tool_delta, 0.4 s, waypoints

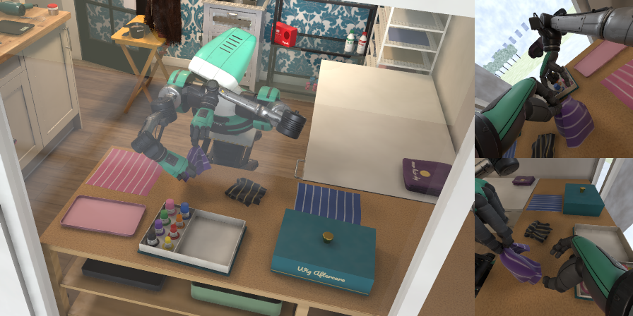R -125 1052 1349, 16 83 54, 90 10 -43, 50, tips 15 14 124, 24 79 125, 6 79 125, -10 40 66, -21 39 60. L -91 999 1446, -6 97 -22, 26 23 94, 0, tips 14 -41 125, 23 -45 124, 9 -53 127, -10 -43 56, -22 -42 51. Base. Camera 1993, 4 59 81, 100 -7 0

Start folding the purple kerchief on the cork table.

R501499500500500499501t500500500i500500500m500500500r500500500l501500499 L501500500t503478491i497506497m496513494r499500501l501501500 B500500500
